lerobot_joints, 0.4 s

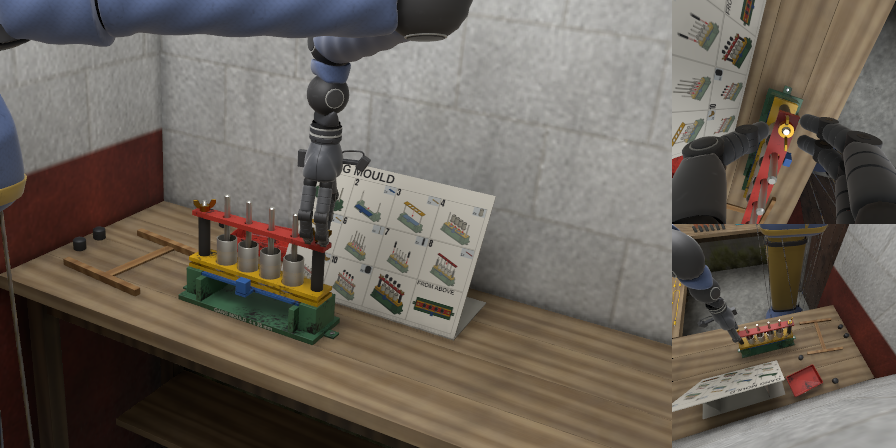R joints 98 56 -116 114 -72 -3 -56, 654 -375 219, -2 -1 -100, -93 -37 2, 38, tips 0 -31 176, 15 30 178, -15 29 178. Torso joints 886. Base. Camera -565 -1238 860, 76 52 -39, 58 -81 6
{"j1.pos": 98.0, "j2.pos": 56.2, "j3.pos": -115.5, "j4.pos": 113.5, "j5.pos": -72.3, "j6.pos": -3.2, "j7.pos": -55.8, "grip.pos": 25, "thumb_x.pos": 0.0, "thumb_y.pos": -31.1, "thumb_z.pos": 176.3, "index_x.pos": 15.2, "index_y.pos": 30.2, "index_z.pos": 178.0, "middle_x.pos": -15.2, "middle_y.pos": 29.2, "middle_z.pos": 177.8, "t1.pos": 885.6, "forward.pos": 0.0, "left.pos": 0.0, "turn_left.pos": 0.0}

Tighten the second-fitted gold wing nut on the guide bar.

{"j1.pos": 98.1, "j2.pos": 60.1, "j3.pos": -115.1, "j4.pos": 115.5, "j5.pos": -71.8, "j6.pos": -4.2, "j7.pos": -53.1, "grip.pos": 26, "thumb_x.pos": 0.0, "thumb_y.pos": -31.7, "thumb_z.pos": 176.2, "index_x.pos": 15.2, "index_y.pos": 31.2, "index_z.pos": 177.9, "middle_x.pos": -15.2, "middle_y.pos": 29.6, "middle_z.pos": 177.7, "t1.pos": 885.6, "forward.pos": -0.1, "left.pos": -0.1, "turn_left.pos": -0.1}
